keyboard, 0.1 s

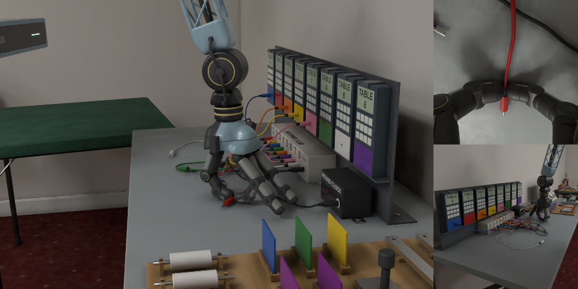R 28 406 1017, 5 100 -2, 82 -5 -57, 3, tips 0 -15 159, 30 121 160, 0 11 161, -30 122 160. Base. Camera 411, -1 27 96, 100 3 0

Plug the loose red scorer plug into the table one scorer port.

> r1 x3 thumb 0 7 -3 index 0 -4 3 middle 0 -10 -5 ring 0 -4 4
